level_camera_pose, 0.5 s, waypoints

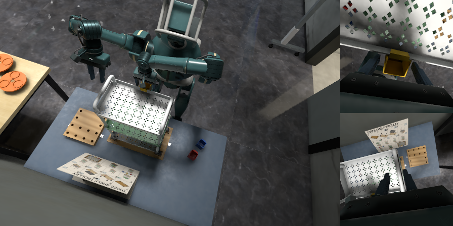R -252 655 451, -9 94 -32, -95 2 30, 36. L -50 826 533, 0 100 -1, -95 0 30, 85. Base. Camera 1949, 9 91 41, 99 -10 0
R437664363491594468405502530036 L487706383500600499405500530085 B500500500

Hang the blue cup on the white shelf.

R437664363491594468405501531036 L492694383500600499405500530085
